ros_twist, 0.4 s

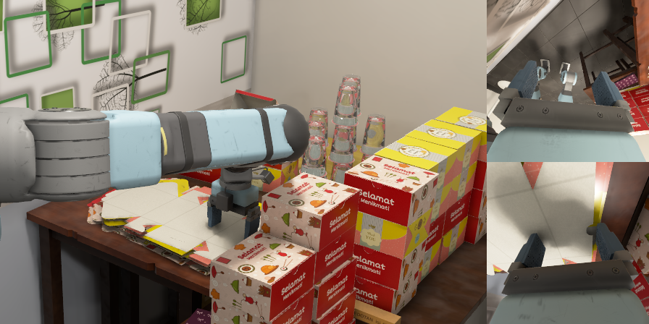R 651 -617 49, 1 1 -100, -71 -71 -2, 88. L 655 -70 244, 0 0 -100, 0 -100 0, 94. Camera -931 -322 873, 91 -18 -38, -17 -98 5

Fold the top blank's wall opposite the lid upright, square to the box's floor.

right_twist: {linear: {x: 0.002, y: -0.001, z: -0.014}, angular: {x: 0.00, y: 0.00, z: 0.00}}
right_gripper: {position: 0.088}
left_twist: {linear: {x: 0.000, y: -0.001, z: 0.000}, angular: {x: 0.00, y: 0.00, z: 0.00}}
left_gripper: {position: 0.094}
